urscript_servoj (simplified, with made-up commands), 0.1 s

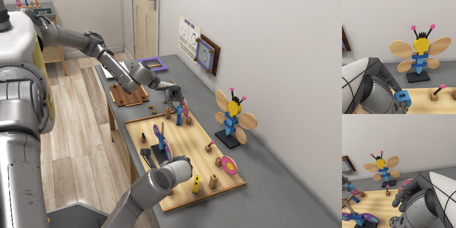R joints -4 80 -40 131 -1 -13 120, 451 -248 240, 7 76 -64, 100 -9 0, 18, tips 16 33 135, 26 68 136, 6 67 135, -11 43 71. L joints 43 49 -72 115 8 -57 119, 628 94 188, 17 -51 -85, -96 -27 -3, 7, tips 16 -35 134, 17 -68 135, 7 -48 68, -11 -46 60. Torso joints 805. Base. Camera 192 -793 901, 33 72 -60, 92 -38 4
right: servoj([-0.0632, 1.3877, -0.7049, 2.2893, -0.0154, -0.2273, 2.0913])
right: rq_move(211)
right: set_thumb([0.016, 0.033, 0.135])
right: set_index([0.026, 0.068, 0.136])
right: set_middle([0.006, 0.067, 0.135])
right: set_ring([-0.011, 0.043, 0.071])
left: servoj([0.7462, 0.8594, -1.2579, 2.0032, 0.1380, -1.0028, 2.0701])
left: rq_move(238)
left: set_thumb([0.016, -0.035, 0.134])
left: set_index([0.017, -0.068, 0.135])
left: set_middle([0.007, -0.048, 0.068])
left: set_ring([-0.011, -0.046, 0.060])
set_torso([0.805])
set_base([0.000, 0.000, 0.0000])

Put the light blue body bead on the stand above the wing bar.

right: servoj([-0.0632, 1.3862, -0.7058, 2.2880, -0.0161, -0.2275, 2.0904])
right: rq_move(210)
right: set_thumb([0.016, 0.034, 0.135])
right: set_index([0.026, 0.068, 0.135])
right: set_middle([0.006, 0.068, 0.135])
right: set_ring([-0.011, 0.044, 0.071])
left: servoj([0.7761, 0.8723, -1.2773, 2.1212, 0.1673, -1.0438, 2.0318])
left: rq_move(255)
left: set_thumb([0.017, -0.049, 0.130])
left: set_index([0.019, -0.055, 0.131])
left: set_ring([-0.011, -0.046, 0.061])
set_base([0.000, 0.000, -0.0004])
